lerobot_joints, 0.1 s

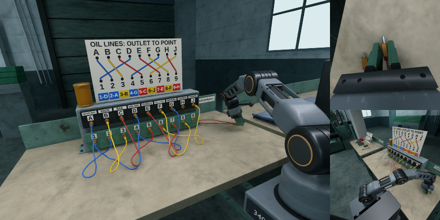R joints 113 62 54 -23 78 128, -230 -499 48, -27 34 -90, 80 60 -1, 15. Torso joints 499. Base. Camera 550 180 452, -38 -88 -30, -91 41 -5
{"j1.pos": 113.0, "j2.pos": 61.8, "j3.pos": 53.7, "j4.pos": -22.9, "j5.pos": 78.4, "j6.pos": 127.9, "grip.pos": 16, "t1.pos": 498.9, "forward.pos": 0.0, "left.pos": 0.0, "turn_left.pos": 0.0}

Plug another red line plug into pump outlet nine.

{"j1.pos": 111.4, "j2.pos": 50.8, "j3.pos": 65.3, "j4.pos": -27.5, "j5.pos": 69.9, "j6.pos": 120.1, "grip.pos": 0, "t1.pos": 498.9, "forward.pos": 0.1, "left.pos": 0.0, "turn_left.pos": 0.0}
